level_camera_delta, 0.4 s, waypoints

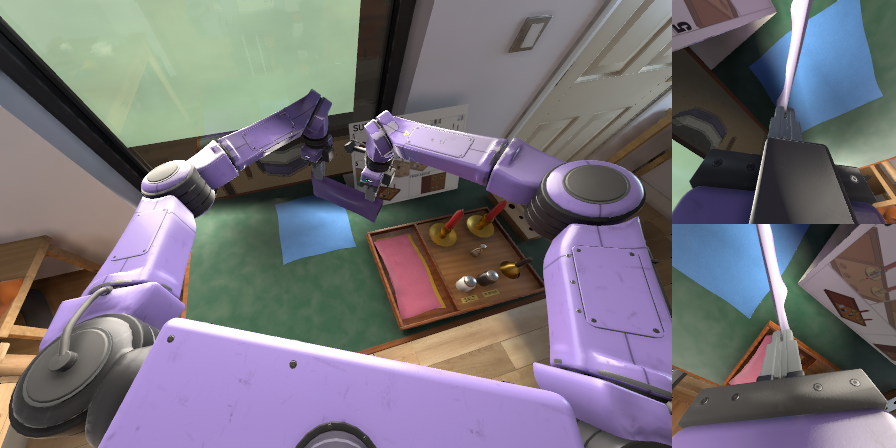R 104 522 427, -1 100 -1, 47 1 88, 2. L -54 520 512, 0 100 0, -48 0 -88, 2. Base. Head 10 58. Camera 688, 0 85 53, 100 0 0

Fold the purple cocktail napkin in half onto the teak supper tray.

R497500500500500500501 L496500500500499499501 B500500484
